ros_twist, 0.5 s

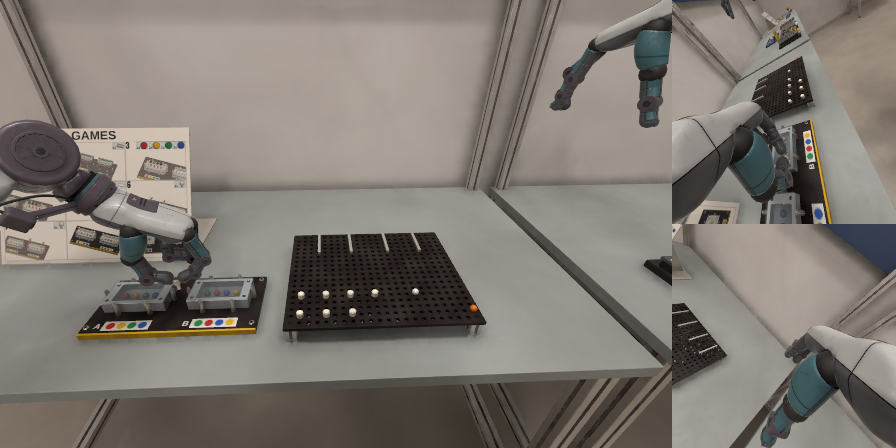R 602 -676 1138, 0 0 -100, 100 0 0, 119, tips 21 -14 152, 30 130 154, 6 130 155. L 744 51 887, 0 0 -100, 4 100 0, 0, tips 24 -44 134, 28 -70 136, 9 -56 79. Base. Head -23 31. Camera 262 -35 1245, 79 -34 -52, -39 -92 0

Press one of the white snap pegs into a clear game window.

right_twist: {linear: {x: 0.000, y: 0.000, z: 0.000}, angular: {x: 0.00, y: 0.00, z: 0.00}}
right_gripper: {position: 0.119}
right_thumb: {thumb_x: 0.000, thumb_y: 0.000, thumb_z: 0.000}
right_index: {index_x: 0.000, index_y: 0.000, index_z: 0.000}
right_middle: {middle_x: 0.000, middle_y: 0.000, middle_z: 0.000}
left_twist: {linear: {x: 0.101, y: 0.198, z: -0.003}, angular: {x: 0.01, y: 0.00, z: -0.14}}
left_gripper: {position: 0.000}
left_thumb: {thumb_x: 0.000, thumb_y: 0.000, thumb_z: 0.000}
left_index: {index_x: 0.000, index_y: 0.000, index_z: 0.000}
left_middle: {middle_x: 0.000, middle_y: 0.000, middle_z: 0.000}
cmd_vel: {linear: {x: 0.000, y: 0.000}, angular: {z: 0.000}}
head: {pan: 0.00, tilt: 0.00}
